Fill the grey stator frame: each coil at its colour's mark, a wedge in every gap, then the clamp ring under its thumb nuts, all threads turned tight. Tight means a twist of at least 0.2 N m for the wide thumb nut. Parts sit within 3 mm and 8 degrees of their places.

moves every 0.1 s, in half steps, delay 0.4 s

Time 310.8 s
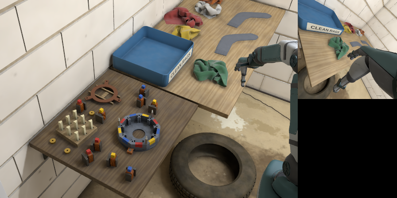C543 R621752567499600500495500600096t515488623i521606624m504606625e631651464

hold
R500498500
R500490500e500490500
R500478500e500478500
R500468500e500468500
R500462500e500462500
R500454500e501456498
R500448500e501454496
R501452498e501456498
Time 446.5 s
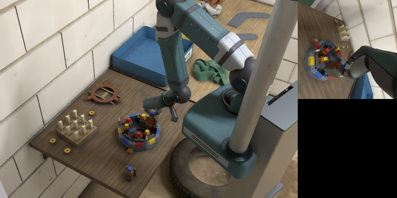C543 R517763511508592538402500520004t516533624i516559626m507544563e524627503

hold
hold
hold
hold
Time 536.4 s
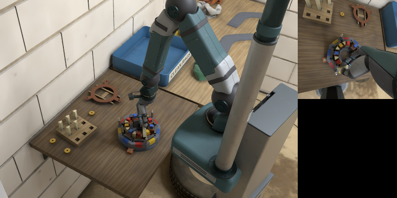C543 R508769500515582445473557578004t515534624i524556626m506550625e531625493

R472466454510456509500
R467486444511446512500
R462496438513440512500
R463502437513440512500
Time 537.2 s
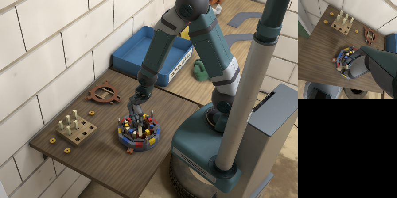C543 R502758489527588462438547563004t515534624i524556626m506550625e537616479

R481582461508470509500
R490576478503486505500
R497556491501496502500
R499534496
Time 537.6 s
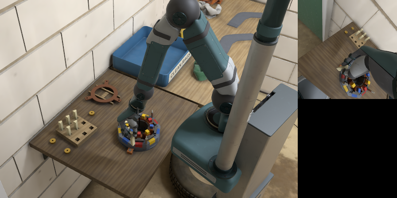C543 R495764477530594483413534535004t515534624i524556626m506550625e529620473

R501520498
R501514498
R500510500
R500508500
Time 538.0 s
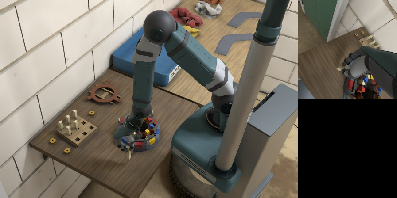C543 R492779473529595491408530523004t515534624i524556626m506550625e514633473

hold
hold
hold
hold
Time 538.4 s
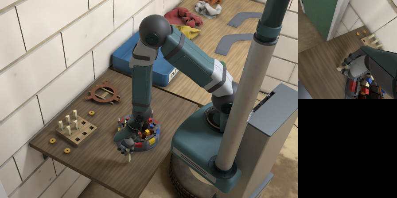C543 R492783472528595491407530523004t515534624i524556626m506550625e511636473

hold
R500502500502498501500
R500506500501498502500
R500510500501496502500
R502512501503494503500
R500510500
R500508500501498502500
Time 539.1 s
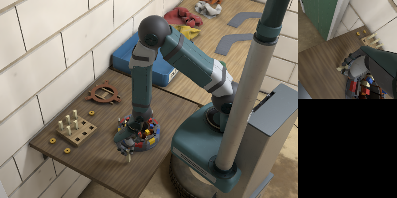C543 R492783472528596491407529523004t515534624i524556626m506550625e511637473

R500506500
R502506501
R500504500
R500504500
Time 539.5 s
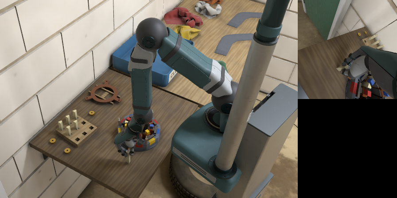C543 R492786472527596493406527520004t515534624i524556626m506550625e509639473

hold
Ri499497499
Rt500501500i499501500m500504501
Rt500496500i500507500m500512501
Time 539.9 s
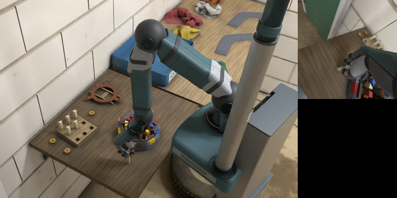C543 R492787472526596494406527520004t515534624i524556626m506550625e508640473

Rt500493500i501511499m500513500
Rt500493500i501511499m500514500
Ri500509499m500513500
Ri499505500m500510501
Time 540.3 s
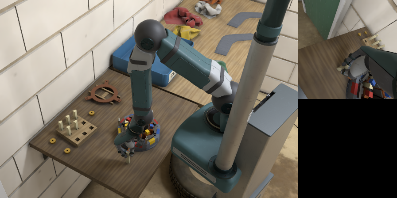C543 R492787472526596494406527520005t515533624i524556626m506550624e508641473

Ri499501501m500503501
hold
Ri500498500m500497500
hold
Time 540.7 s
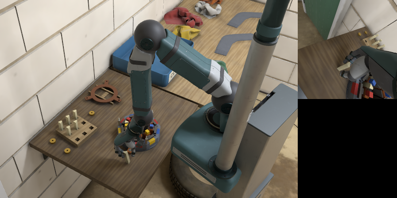C543 R492787472526596494406527520026t515527624i525568625m506568624e508641473

hold
R500494500
R500484500
R500474500
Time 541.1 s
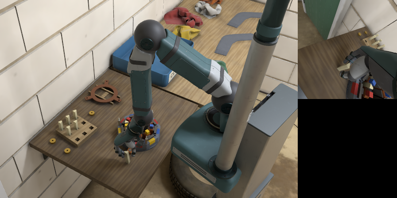C543 R492787472526596494406527520027t515526624i524568625m506568625e508641473

R500468500
R500472500
R500480500
R500490500
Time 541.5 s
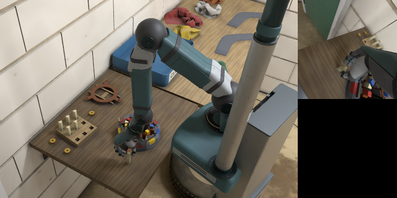C543 R492785472526596494406527520027t515526624i524568625m506568625e509639473

R500496500
hold
hold
R498490501493506481500t500501500i500499500m500499500
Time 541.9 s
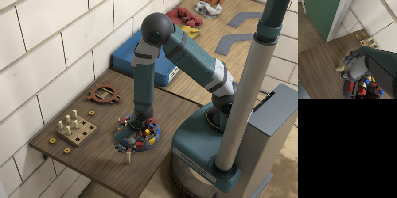C543 R492780472526596494406527520027t515526624i524568625m506568625e513634472

R496482501489512461500t500503500
R493486502488516450500t500499500i500501500m500501500
R493496502489516453500t500503500i500499500m500499500
R496500501493510469500t500499500i500500501m501500500
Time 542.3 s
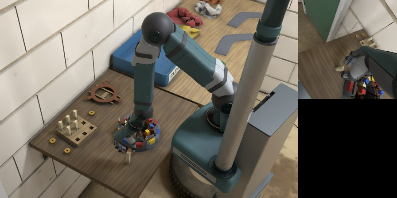C543 R492780472527596493406528521027t515526624i524568625m506568625e514634472

Ri500499500m500499500
hold
hold
hold
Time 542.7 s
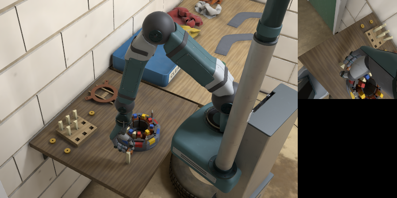C543 R492777472555581481423558526025t515527624i524567625m506567625e514633473

hold
hold
hold
hold
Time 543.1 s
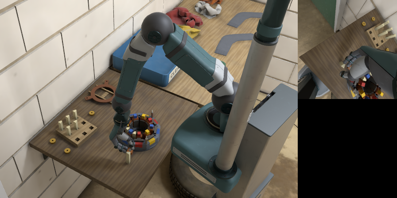C543 R492777472557580480424560526025t515526624i524566625m506567625e513634473

R499508502
R501516502500502500500
R501526502
R500534500
R500530500
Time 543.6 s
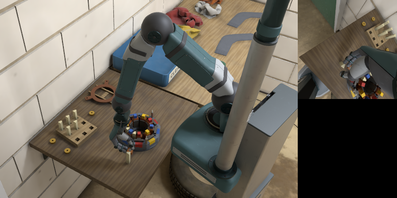C543 R492777472557580480424560526025t515526624i524566625m506567625e513634473

R500522500t500504500i500496500m500496500
R498512501
Rt500504500i500496500m500496500
R498500501t500504500i500496500m500496500
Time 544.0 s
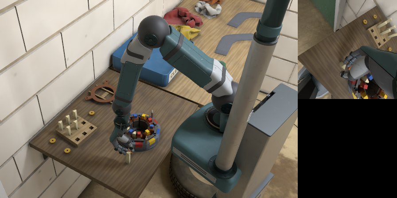C543 R492782472557580480425560527025t515526624i524566625m506567625e510638474

Rt500504500i500496500m500496500
Rt500504500i500496500m500496500
Rt500499500i500495500m500496500
Ri500495500m500496500
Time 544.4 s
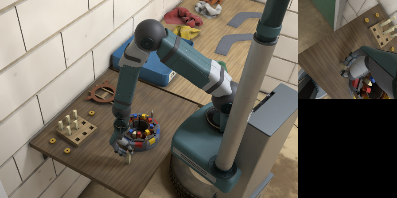C543 R492785472556580480425560527018t515530624i524563625m506563625e508641474

Ri499494500m500495500
Ri499494500m500495500
Ri499494500m500495500
Rt500504499i500498499m500499499
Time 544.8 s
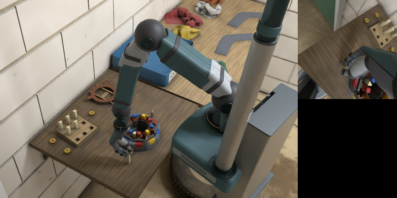C543 R492785472556580480425560527012t515532625i524559626m506558625e508641474

Rt500507499i499498499
Rt500508499i499497498m500498499
Rt501508499i500498499
Ri500498499
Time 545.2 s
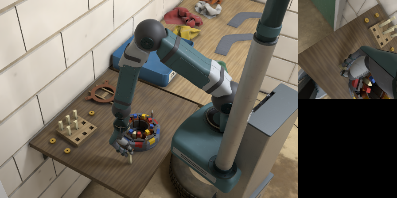C543 R492785472556580480425560527010t515529625i524554626m506554626e508641474

hold
hold
R500492500
R500482500
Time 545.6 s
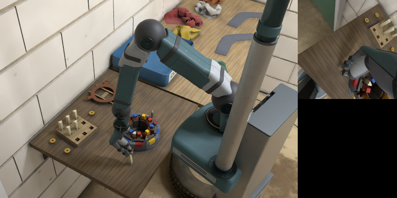C543 R492785472556580480425560527007t514530625i524551626m506553625e508641474

R500472500
R502466501
R505460506
R510452516
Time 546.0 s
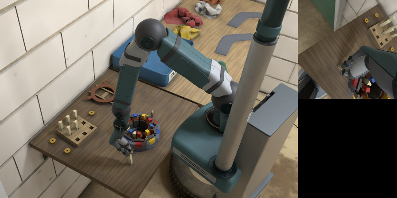C543 R492784472556580480425560527006t514531625i524550626m506553626e509640474

R529426542500504500500
R551406574501508498500
R569412596499512498500
R576438607499514498500
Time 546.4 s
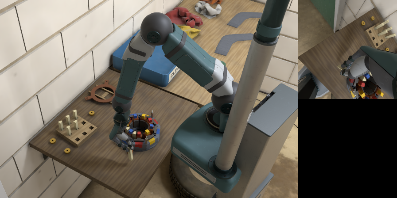C543 R492776473556580480424560527006t514531625i524550626m506554626e513634473

R575488604500516500500
R566532593500514500500
R545544566
R523534536500504500500
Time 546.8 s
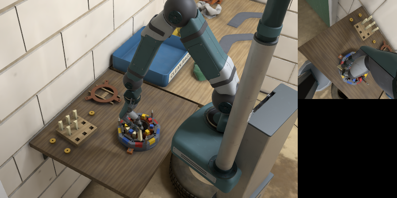C543 R503759489555580476427560532006t514531625i524550626m506554626e529621479

R509522511500502500500
R503516503
R500512500
R500508500
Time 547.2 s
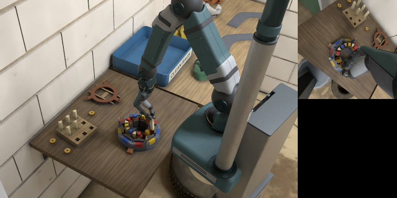C543 R515764506553580472429560538006t514531625i524550626m506554626e535622491

R500504500
hold
hold
hold
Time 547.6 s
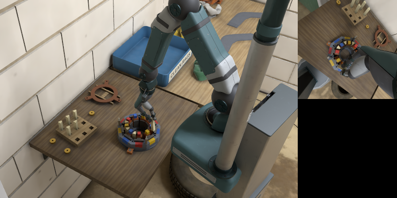C543 R515767506553580471430560538006t514531625i524550626m506554626e534624495

hold
R503500497505502506500
R506500495509504511500
R508500494511506514500
R508500494509506513500
R503506497506504508500
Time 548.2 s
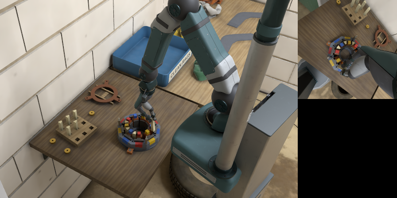C543 R515767506553580471430560538006t514531625i524550626m506554626e533625495

R500512500
R498516501
R495514503
R493510504500498500500
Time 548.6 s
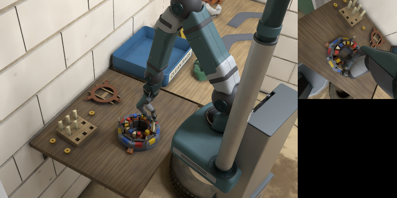C543 R516767505545586475427551545006t514531625i524550626m506554626e535623493

R490508505
R490508505
R490508505
R495510503
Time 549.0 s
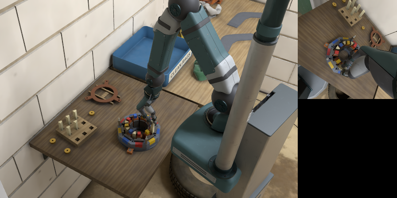C543 R516770505543587475426550546006t514531625i524550626m506554626e533625495

R500516500
R503522497
R506522495
R506514495
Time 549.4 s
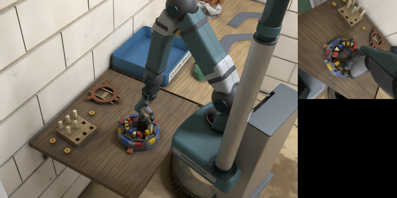C543 R514772507544587476426550545006t514531625i524550626m506553626e532627496

R502506499
hold
hold
R500496500
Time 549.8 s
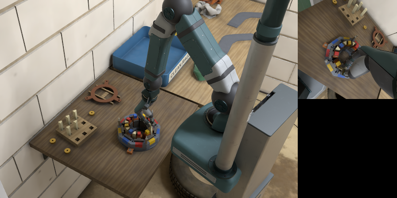C543 R514776506544587476426550545006t514531625i524550626m506553626e529630498

R500490500
R500482500
R500476500
R500474500
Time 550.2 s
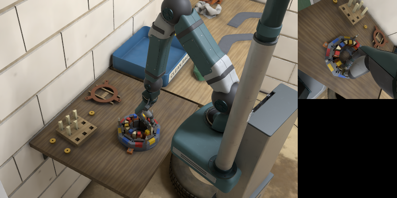C543 R515777506543587476426550545006t514531625i524550626m506553626e529630498

R500476500
R500482500
R500488500
R500494500
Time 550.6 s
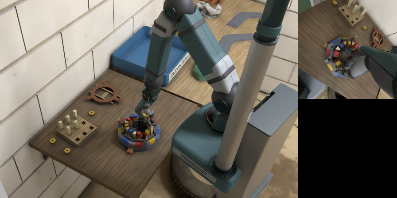C543 R514774506543587476426550545006t514531625i524550626m506553626e531628496

hold
hold
hold
hold
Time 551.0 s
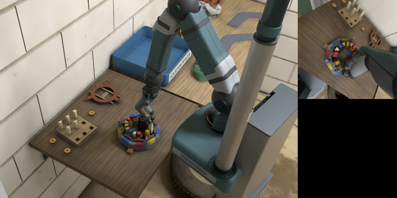C543 R514770506543587476426550545006t514531625i524550626m506553626e533625494

R501476502
R504452507
R513444525502506501500
R523450547502510501500
R531470570504514501500
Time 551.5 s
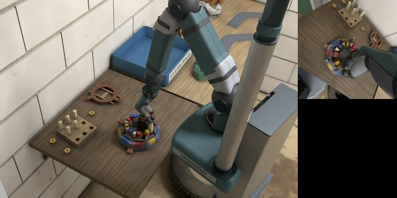C543 R514769506544587476426550545006t514531625i524550626m506553626e533624494

R535490584504516501500
R540504589504516501500
R542514590504514501500
R542538588506512502500
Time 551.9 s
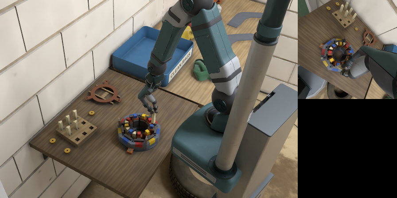C543 R517758513542587475428548549006t514531625i524550626m506553626e543618491

R540564583506512502500
R530582566504508501500
R521584542502504501500
R511566520
